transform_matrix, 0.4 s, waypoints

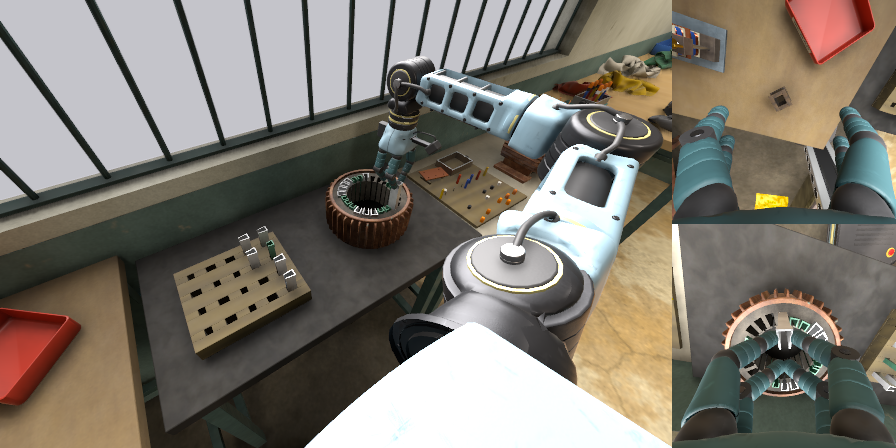R 361 -557 184, 0 4 -100, 3 100 4, 10, tips 18 -12 130, 19 14 131, -19 5 130, -19 -6 130. L 510 294 287, 0 0 -100, 0 -100 0, 112, tips 19 66 131, 19 -66 131, -19 -66 131, -19 66 131. Base. Head -49 46. Camera 105 -61 592, 45 -52 -72, -75 -66 0
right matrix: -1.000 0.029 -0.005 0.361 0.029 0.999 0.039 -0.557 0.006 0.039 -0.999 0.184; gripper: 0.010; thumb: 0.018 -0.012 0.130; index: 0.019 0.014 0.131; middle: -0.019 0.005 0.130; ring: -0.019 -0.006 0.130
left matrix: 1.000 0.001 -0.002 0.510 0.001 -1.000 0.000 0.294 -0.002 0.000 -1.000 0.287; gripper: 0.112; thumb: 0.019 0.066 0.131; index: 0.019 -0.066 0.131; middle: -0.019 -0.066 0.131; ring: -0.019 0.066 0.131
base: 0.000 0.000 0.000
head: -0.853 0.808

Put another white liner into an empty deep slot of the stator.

right matrix: -1.000 0.029 -0.004 0.360 0.029 0.999 0.039 -0.556 0.005 0.039 -0.999 0.175; gripper: 0.000; thumb: 0.018 -0.003 0.127; index: 0.019 -0.001 0.125; middle: -0.019 -0.007 0.124; ring: -0.019 0.006 0.124
left matrix: 1.000 0.001 -0.001 0.511 0.001 -1.000 -0.001 0.294 -0.001 0.001 -1.000 0.287
head: -0.851 0.807
